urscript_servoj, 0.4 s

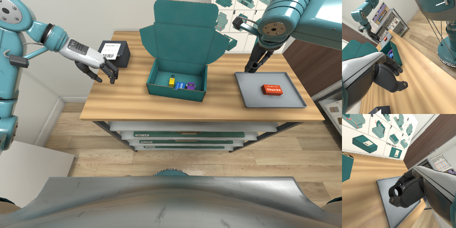R joints 108 51 -94 111 59 -104 110, 543 -306 119, 0 -1 -100, 59 -81 1, 35, tips 15 20 124, 21 70 125, 4 70 126. L joints 57 45 -23 106 92 -98 -47, 479 232 113, 9 0 -100, 1 100 0, 29, tips 15 -25 125, 21 -69 125, 4 -69 125. Torso joints 218. Base. Head 0 62. Camera 171 0 432, 47 0 -88, 0 -100 0
servoj([1.8868, 0.8876, -1.6459, 1.9432, 1.0291, -1.8142, 1.9259]) # right
rq_move(163) # right
set_thumb([0.015, 0.020, 0.124]) # right
set_index([0.021, 0.070, 0.125]) # right
set_middle([0.004, 0.070, 0.126]) # right
servoj([0.9957, 0.7833, -0.3969, 1.8479, 1.6044, -1.7172, -0.8289]) # left
rq_move(177) # left
set_thumb([0.015, -0.025, 0.125]) # left
set_index([0.021, -0.069, 0.125]) # left
set_middle([0.004, -0.069, 0.125]) # left
set_torso([0.218])
set_base([0.000, 0.000, 0.0000])
set_head([-0.0013, 1.0818])

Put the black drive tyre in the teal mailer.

servoj([1.8887, 0.8071, -1.6431, 2.1119, 1.0289, -1.7694, 1.8915]) # right
rq_move(202) # right
set_thumb([0.016, 0.031, 0.123]) # right
set_index([0.021, 0.062, 0.123]) # right
set_middle([0.004, 0.066, 0.125]) # right
servoj([0.9930, 0.7832, -0.3975, 1.8466, 1.6029, -1.7154, -0.8313]) # left
rq_move(178) # left
set_thumb([0.016, -0.025, 0.125]) # left
set_index([0.021, -0.069, 0.126]) # left
set_middle([0.004, -0.069, 0.126]) # left
set_torso([0.219])
